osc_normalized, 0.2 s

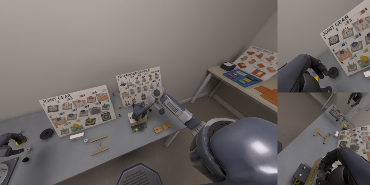R 406 -143 142, 3 3 -100, -1 100 3, 21, tips 15 29 124, 24 65 125, 7 65 125, -10 41 60, -22 40 54. L 405 438 252, 17 3 -98, -97 -18 -17, 25, tips 15 -27 125, 24 -67 126, 6 -67 126, -10 -41 66, -22 -39 60. Base. Head -20 46. Camera 108 -27 725, 65 -24 -72, -34 -94 0

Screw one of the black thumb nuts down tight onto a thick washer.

[0.028, -0.012, 0.134, 0.000, 0.002, -0.028, 0.20, 0.000, -0.005, 0.007, 0.000, 0.002, 0.006, 0.000, 0.004, 0.006, -0.006, 0.000, 0.014, 0.006, -0.013, 0.006, 0.000, 0.000, 0.000, 0.000, 0.000, 0.000, 0.48, 0.000, 0.000, 0.000, 0.000, 0.000, 0.000, 0.000, 0.000, 0.000, 0.000, 0.000, 0.000, 0.000, 0.000, 0.000, 0.000, 0.000, 0.000, 0.000, 0.000]
